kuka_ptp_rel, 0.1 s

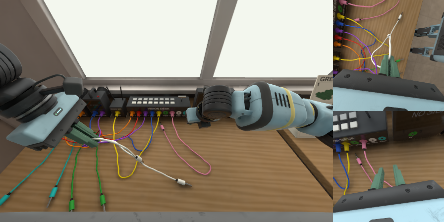R joints 107 38 -84 120 60 -87 76, 500 -125 119, 42 4 -91, 10 -99 0, 26. L joints 139 65 -91 136 117 -78 -18, 335 187 246, 0 -34 -94, -100 1 -1, 4. Torso joints 416. Base. Head 0 46. Camera 189 -1 505, 70 0 -72, 0 -100 0

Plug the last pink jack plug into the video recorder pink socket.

R: PTP_REL {A1 0.05, A2 -3.62, A3 -0.54, A4 -3.06, A5 -0.06, A6 1.40, A7 -2.49}
L: PTP_REL {A1 0.14, A2 -0.07, A3 0.10, A4 0.02, A5 0.10, A6 -0.05, A7 0.13}
L: GRIP(0.0)
